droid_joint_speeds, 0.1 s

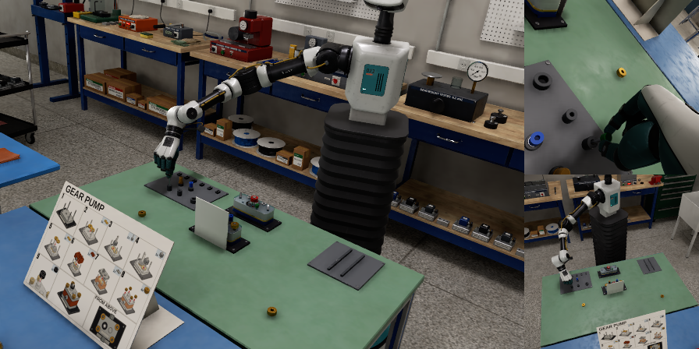R joints -6 67 62 96 -42 -40, 342 -682 76, 0 0 -100, 100 -1 0, 0, tips 15 35 124, 16 58 126, 6 44 70, -10 40 62, -21 39 57. Torso joints 451. Base. Camera 1917 15 905, -88 -19 -43, -25 96 9

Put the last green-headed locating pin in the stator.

[-0.21, 0.19, 0.16, 0.17, 0.11, 0.12, 1.00, 0.000, 0.000, 0.000, 0.000, 0.000, 0.000, 0.000, 0.001, -0.017, 0.000, -0.001, -0.013, 0.000, 0.000, 0.000, 0.000, 0.000, 0.000, 0.00]
